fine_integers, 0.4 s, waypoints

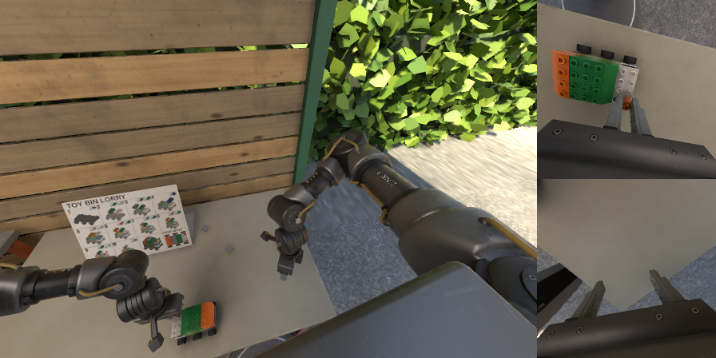R 339 -169 151, 0 0 -100, 82 -58 0, 78. L 335 227 97, 0 0 -100, 11 99 0, 14. Base. Camera 128 -27 815, 68 -24 -70, -33 -94 0
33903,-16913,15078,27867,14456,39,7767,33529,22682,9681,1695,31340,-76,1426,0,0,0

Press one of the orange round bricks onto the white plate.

33912,-16904,15088,27865,14457,39,7767,33546,22683,9168,1693,31370,-67,667,-2,0,-1
